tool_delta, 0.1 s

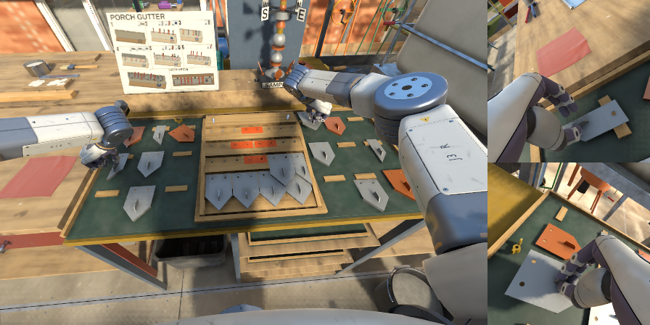R 276 475 638, 4 98 20, 100 -6 7, 0, tips 15 39 124, 24 52 126, 6 53 125, -10 40 59, -21 40 54. L -447 495 428, -8 99 15, 99 7 8, 19, tips 15 -29 124, 23 -64 126, 6 -64 125, -10 -40 66, -21 -39 59. Base. Camera 558, 0 76 65, 100 0 0

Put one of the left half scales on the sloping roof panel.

R490477446500501500501t502515494i498492497m499494497r500500499l500500499 L499499500500500500501t500500501m500500500r500500500l500500499 B500500500
